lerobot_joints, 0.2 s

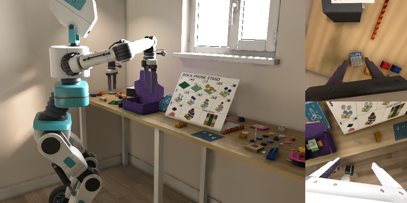R joints 109 43 -94 97 -75 97 -126, 466 -208 199, 0 0 -100, 0 -100 0, 128. L joints 95 78 -105 49 98 -83 -67, 385 703 49, 0 0 -100, -61 -79 0, 70. Torso joints 276. Base. Camera 28 -1780 480, 27 94 -21, 96 -28 1
{"right_j1.pos": 109.0, "right_j2.pos": 43.2, "right_j3.pos": -94.4, "right_j4.pos": 97.3, "right_j5.pos": -75.1, "right_j6.pos": 96.8, "right_j7.pos": -125.5, "right_grip.pos": 100, "left_j1.pos": 95.1, "left_j2.pos": 77.8, "left_j3.pos": -105.4, "left_j4.pos": 49.1, "left_j5.pos": 97.7, "left_j6.pos": -83.0, "left_j7.pos": -66.7, "left_grip.pos": 54, "t1.pos": 275.5, "forward.pos": 0.0, "left.pos": 0.0, "turn_left.pos": 0.0}

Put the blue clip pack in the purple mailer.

{"right_j1.pos": 108.9, "right_j2.pos": 43.2, "right_j3.pos": -94.3, "right_j4.pos": 97.3, "right_j5.pos": -75.2, "right_j6.pos": 96.8, "right_j7.pos": -125.5, "right_grip.pos": 100, "left_j1.pos": 95.6, "left_j2.pos": 76.9, "left_j3.pos": -111.1, "left_j4.pos": 48.2, "left_j5.pos": 101.5, "left_j6.pos": -79.4, "left_j7.pos": -67.8, "left_grip.pos": 47, "t1.pos": 275.8, "forward.pos": -0.2, "left.pos": 0.0, "turn_left.pos": 0.0}
